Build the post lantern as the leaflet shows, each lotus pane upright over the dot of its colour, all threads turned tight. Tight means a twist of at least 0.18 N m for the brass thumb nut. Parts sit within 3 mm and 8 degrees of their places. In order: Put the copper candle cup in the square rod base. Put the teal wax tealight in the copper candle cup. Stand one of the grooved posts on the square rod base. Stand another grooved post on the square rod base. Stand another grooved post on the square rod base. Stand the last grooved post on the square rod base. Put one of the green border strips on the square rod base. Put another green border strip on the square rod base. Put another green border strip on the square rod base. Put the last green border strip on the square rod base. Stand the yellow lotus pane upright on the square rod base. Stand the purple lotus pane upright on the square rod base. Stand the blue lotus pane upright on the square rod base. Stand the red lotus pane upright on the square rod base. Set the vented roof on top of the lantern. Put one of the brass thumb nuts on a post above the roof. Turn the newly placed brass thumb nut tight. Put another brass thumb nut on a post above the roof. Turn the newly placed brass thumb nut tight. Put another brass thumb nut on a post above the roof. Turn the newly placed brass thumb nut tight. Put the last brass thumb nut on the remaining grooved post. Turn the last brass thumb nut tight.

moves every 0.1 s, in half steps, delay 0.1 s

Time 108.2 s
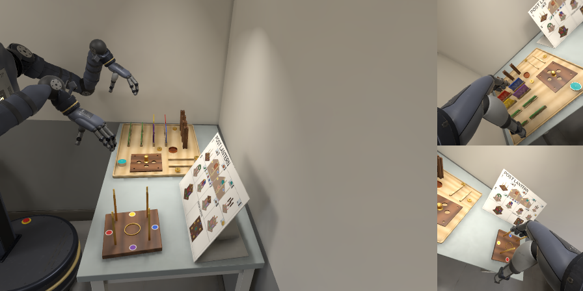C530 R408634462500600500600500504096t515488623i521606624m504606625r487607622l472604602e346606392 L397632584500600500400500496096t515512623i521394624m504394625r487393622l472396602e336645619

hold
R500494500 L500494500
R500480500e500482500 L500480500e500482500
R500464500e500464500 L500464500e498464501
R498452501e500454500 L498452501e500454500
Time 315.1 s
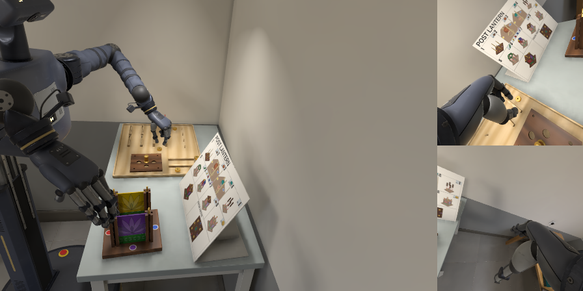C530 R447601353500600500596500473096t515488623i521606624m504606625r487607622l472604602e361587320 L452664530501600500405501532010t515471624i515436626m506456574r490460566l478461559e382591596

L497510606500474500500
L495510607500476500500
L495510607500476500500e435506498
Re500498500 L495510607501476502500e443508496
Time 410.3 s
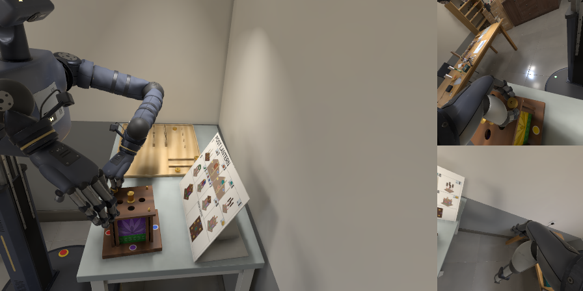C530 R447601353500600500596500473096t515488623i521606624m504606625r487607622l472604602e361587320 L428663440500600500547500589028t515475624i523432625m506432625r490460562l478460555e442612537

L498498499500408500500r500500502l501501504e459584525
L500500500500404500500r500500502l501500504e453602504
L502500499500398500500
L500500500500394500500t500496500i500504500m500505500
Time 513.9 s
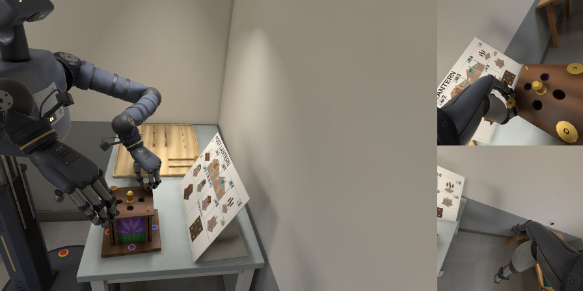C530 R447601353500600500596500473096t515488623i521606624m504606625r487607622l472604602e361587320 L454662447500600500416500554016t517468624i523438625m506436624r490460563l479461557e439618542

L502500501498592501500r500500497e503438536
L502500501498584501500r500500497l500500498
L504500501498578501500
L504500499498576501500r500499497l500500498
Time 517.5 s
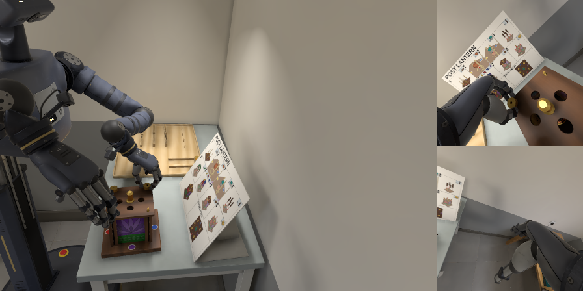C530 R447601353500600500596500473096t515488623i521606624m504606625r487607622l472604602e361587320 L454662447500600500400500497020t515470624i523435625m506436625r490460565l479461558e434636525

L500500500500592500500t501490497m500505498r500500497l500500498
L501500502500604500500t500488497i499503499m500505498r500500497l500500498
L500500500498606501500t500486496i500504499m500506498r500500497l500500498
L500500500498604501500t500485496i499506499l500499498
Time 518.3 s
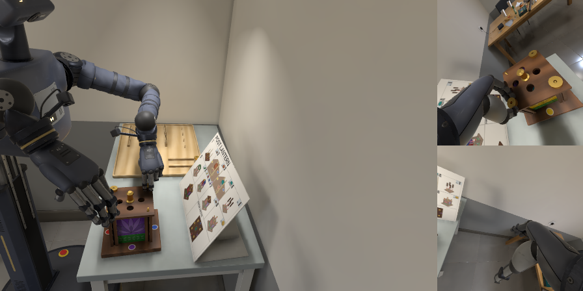C530 R447601354500600500596500473096t515488623i521606624m504606625r487607622l472604602e361587320 L454662448501600501473500596017t516470624i523437625m505437625r490459558l479460552e436618549

L501500498498588501500
L499500498500594500500
L499500498500600500500t498485495r500498499
L499500498501606502500
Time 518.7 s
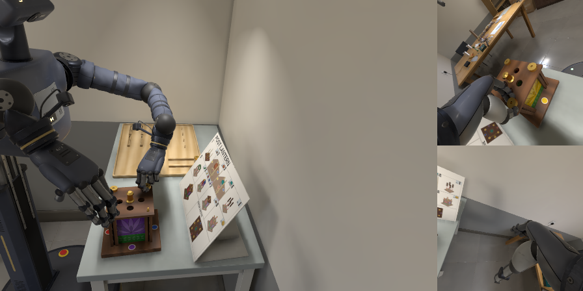C530 R447601354500600500596500473096t515488623i521606624m504606625r487607622l472604602e361587320 L454663448501600500539500592017t516469624i523437625m505437624r490459557l478459551e439615542

L499500496501608502500e527480404
L499498496500586500500t499493498i500503499m500503499
L499498496500550500500t501500500i500501500m500500501r500501500
L498500499500498500500t500502500i500499500m500498500e502496499
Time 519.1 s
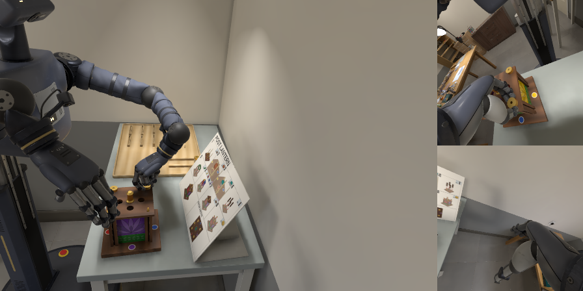C530 R447601353500600500596500473096t515488623i521606624m504606625r487607622l472604602e361587320 L455662448500600499588500548017t516469624i523437625m505437624r490457556l478459551e445613525

L498500499502442499500t499502500i499497500m500497500e493502551
L498500501502406501500t499503500i499496500m500496500
L499500502499396502500i500497500m500497500
L499500502498398501500e475498585
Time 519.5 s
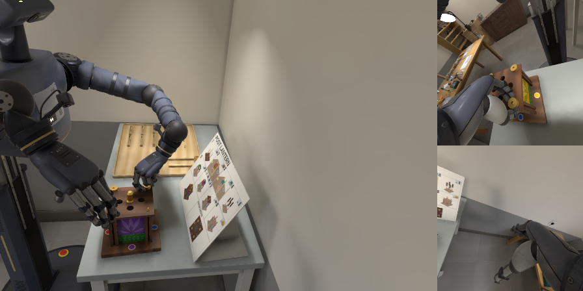C530 R447601353500600500596500473096t515488623i521606624m504606625r487607622l472604602e361587320 L455663447501600501572499569024t516473624i523434625m505434625r490458556l478459551e443613533

L498500501500404500500m500499500r500501502l500501501
L498498499500410500500t499501500i500499500m500499500r500503503l501502503
L496500499498412501500m501498500r500501506l501502505e474534534
L498500499498412501500t499501500e462582514
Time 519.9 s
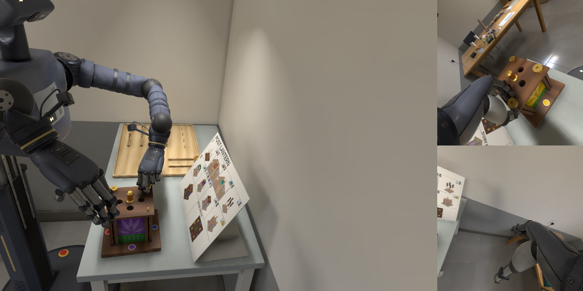C530 R447601353500600500596500473096t515488623i521606624m504606625r487607622l472604602e361587320 L455662447500600501508499600027t516474624i523432625m505433625r490459558l478460552e439612547

L501502502500406500500r500500503e460598490
L502500501500398500500r500500502l500500502
L500500500500394500500r500500502
L499500498502394499500t499499500i501501500m500501500r500500503l500500503
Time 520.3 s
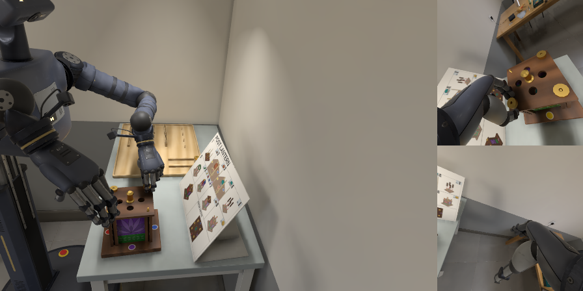C530 R447601354500600500596500473096t515488623i521606624m504606625r487607622l472604602e361587320 L454663447499600499442500581029t516475624i523431625m506431625r490460563l479461557e432628547

L501500498502394499500t499496500i501504500m500504500r500500503
L502500499502394499500
L499500502502420499500t500496500i500505500m500504500
L498500501504458499500t501500500i499500500m500499500
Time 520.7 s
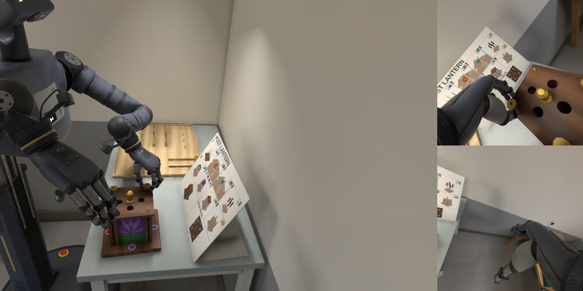C530 R447601353500600500596500473096t515488623i521606624m504606625r487607622l472604602e361587320 L455662447500600498403500526025t515473624i524433625m506433625r490460566l479461559e431638530

L500502500504514501500t501495499i499501500m500501500r500500499
L501502502502570501500t502489497i499504499m500503499r500500497l500500498e509472566
L499502504502598499500t502482495i499508498m500508498l501500497
L501500504500606500500m500508497r500500497
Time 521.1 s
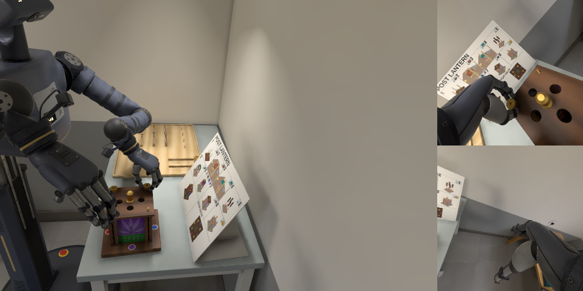C530 R447601353500600500596500473096t515488623i521606624m504606625r487607622l472604602e361587320 L454662447500600500403500522021t516471624i523437625m506435625r490460565l479461559e431637531

L501500504500608500500t498485495i499506498r500500497l501499497
L502500501498606501500t497486496m499508497r500500497
L502500501498602501500t496486496r500500497l500500498e514440540
L504498501498598501500r500500497l500500498
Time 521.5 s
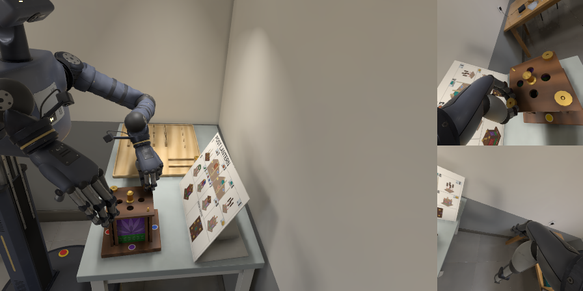C530 R447601353500600500596500473096t515488623i521606624m504606625r487607622l472604602e361587320 L454663447500600501447500585016t518469624i523439625m506436624r490460561l479460555e432628547

L504500501498594501500
L506500500498594501500t496486495r500499497l500499498
L506498498500598500500
L505498497500604500500
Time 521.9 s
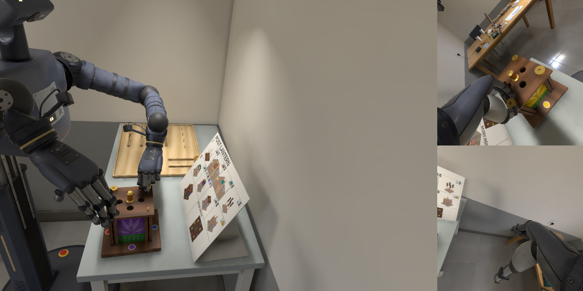C530 R447601354500600500596500473096t515488623i521606624m504606625r487607622l472604602e361587320 L454663448500600500515500599016t518469624i523439624m506437624r490460558l479460553e436620546

L505500497498606501500t495486495r499499499l500499499
L503498497498608501500e530478410
L503498495498596501500t496491497i500504499m500504498
L502498493501562502500t499498500i500501500m500501500r501500500l500501500e516476440
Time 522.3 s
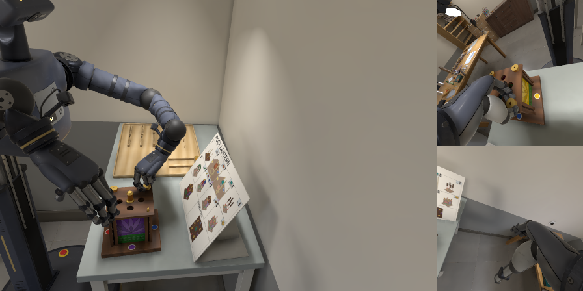C530 R447601354500600500596500473096t515488623i521606624m504606625r487607622l472604602e361587320 L454663448501600500573500568016t518468624i523439624m506436625r490459557l478459552e442617530

L500498494501516502500t500501500i500499500m500499500l500501501
L501498496500458500500t500502500i499498500m500498500
L499500498500414500500t500503500i499497500m500496500
L498500501498398501500m500497500
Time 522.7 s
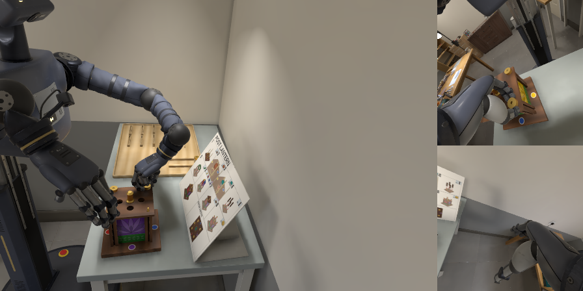C530 R447601353500600500596500473096t515488623i521606624m504606625r487607622l472604602e361587320 L455663447500600500587500550021t519472624i523436625m506435625r491459557l478460552e444615526

L499500502498398501500e475506585
L498498501498402501500
L498498499498406501500t499501500i501498500r499501502l501500502
L498500499498406501500e470534537
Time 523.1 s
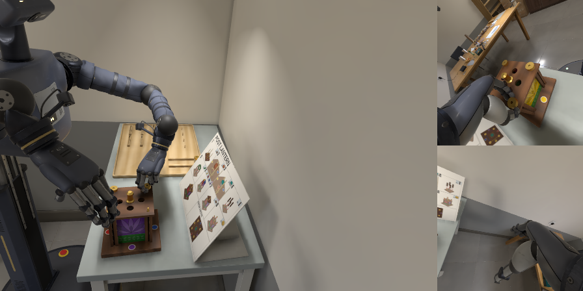C530 R447601354500600500596500473096t515488623i521606624m504606625r487607622l472604602e361587320 L455663447500600500529500596025t518473624i523434625m506432625r491459557l478460552e438617544

L498500499500406500500t498502500i501498500m500499500r500502503l501501504e460574512
L498500501500402500500i500499500r500500502l500501502
L500500500500398500500i500499500r500500502e479556476
L502500499500398500500t499501500r500500502l500500502
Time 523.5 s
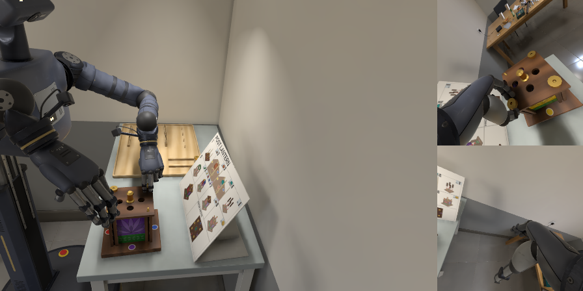C530 R447601353500600500596500473096t515488623i521606624m504606625r487607622l472604602e361587320 L454663447500600500460500591028t517475624i523432625m506432625r490460560l479461556e432627548

L502502499500396500500t498500500r500500506l501500504
L502500499502394499500t498496500i500504500m501504500
L500500500502392501500t499496500l500500502
L498500501502416501500t500496500e501524415
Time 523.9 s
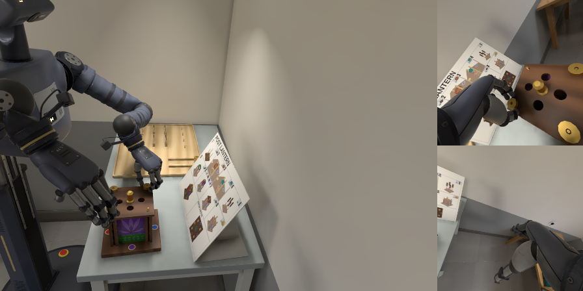C530 R447601353500600500596500473096t515488623i521606624m504606625r487607622l472604602e361587320 L455663447500600498411501546029t515475624i523432625m506432625r490460564l479461558e430638535

L496502499504454501500t501500500i500499500m500499500
L498502501504482499500t501494499i500502500m500502500r500500499l500500499
Lt501488497i500505499m499505498r500500497l501500497
L501500502t501491498i500504499m500504499
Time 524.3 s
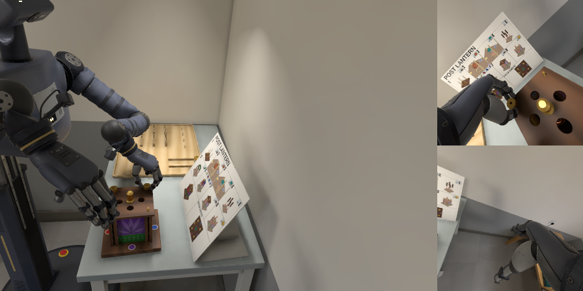C530 R447601353500600500596500473096t515488623i521606624m504606625r487607622l472604602e361587320 L454662447500600499400500497023t515472624i523435625m506434625r490460566l478461559e430641523

Lt500494498r500500497
Lt500492498i499503499m500503499r500500497l501500498
L500500500501526502500t501490498i499504499m500504499l500500498
L501500502501570502500t501489497i499505499m500505499r500500497l500500498
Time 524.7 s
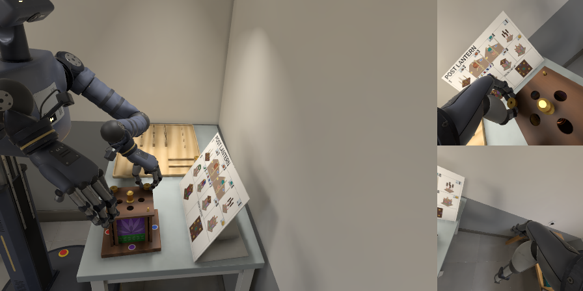C530 R447601353500600500596500473096t515488623i521606624m504606625r487607622l472604602e361587320 L454663447500600500400500497020t515470624i524436625m506436625r490460562l479461556e430641523

L501500502500598500500t501488497r500500497l500500498
L501500502498606501500t500487496i499505498m500505498l500499498e503456592
L500500500498606501500t500485496i499506498m500506498r500499497l500499498
L500500500498606501500t500484495i499507498m500507497l500499498
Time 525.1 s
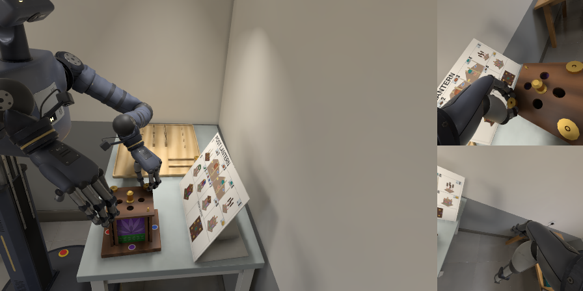C530 R447601354500600500596500473096t515488623i521606624m504606625r487607622l472604602e361587320 L454663447500600501418499557018t516470624i524437625m506436625r491460559l479460554e431635539

L500500500498604501500
L500500500498600501500t499484495r499499499l500499499e521446517
L502500499498596501500
L501500498498596501500
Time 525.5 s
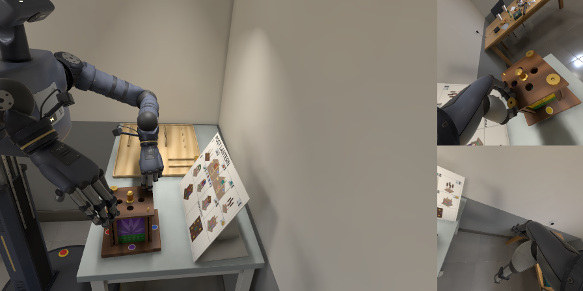C530 R447601353500600500596500473096t515488623i521606624m504606625r487607622l472604602e361587320 L454663448500600501480499598018t516469624i524437625m506437625r490459557l479459552e433624548

L501500498498598501500t499485495m500506498r500498499
L501500498499602502500
L499500498501606502500
L499500496500606500500e530476410
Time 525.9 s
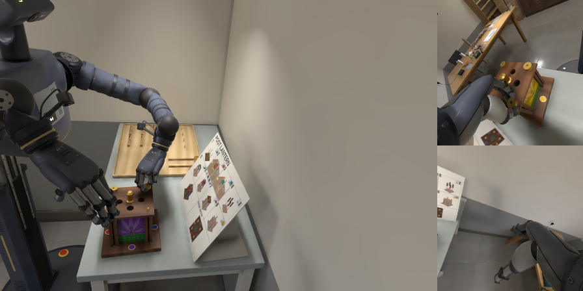C530 R447601354500600500596500473096t515488623i521606624m504606625r487607622l472604602e361587320 L454663448500600500551500586017t516469624i524437625m506437625r490457556l478459551e439620539

L499500496500596500500t499490498i499505499m500504499
L499498496500562500500t500498500i500501500m500501500
L498498499502516501500t499501500i500499500m500499500e506490482
L498500499502458501500t499502500i500498500m500497500
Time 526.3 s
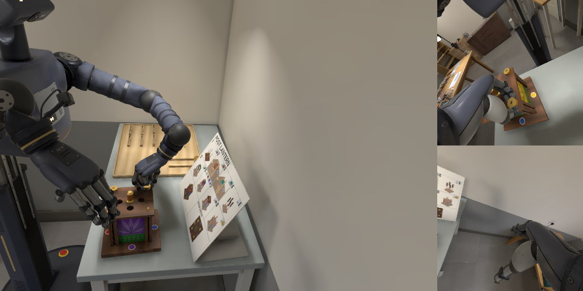C530 R447601353500600500596500473096t515488623i521606624m504606625r487607622l472604602e361587320 L455663447500600499592500538019t517470624i524436625m506437625r490457556l478459551e444616523

L498502501502414499500t499503500i500497500m500496500
L499502502500396500500t500502499i500497500m500496500e475516593
L499498502498394501500
L498500501498398501500t500501500r500501501l500501501
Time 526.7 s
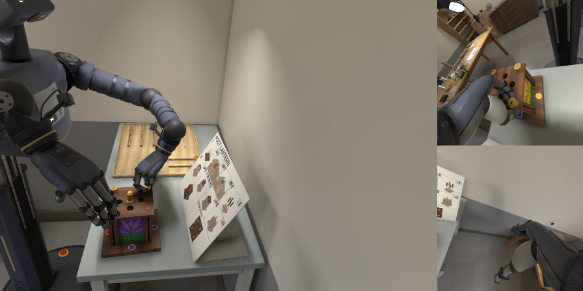C530 R447601353500600500596500473096t515488623i521606624m504606625r487607622l472604602e361587320 L455663447500600500562499578026t516474624i524433625m506433625r490457556l478459551e441618536

L498500499498402501500t499501500i500499500m500499500r500501502l500501504
L498500499500404500500i500499500r500502506l500501503e466540536
L498500501500404500500t499501500i500499500r500501504l501501506e457576509
L499500502500400500500r500503504
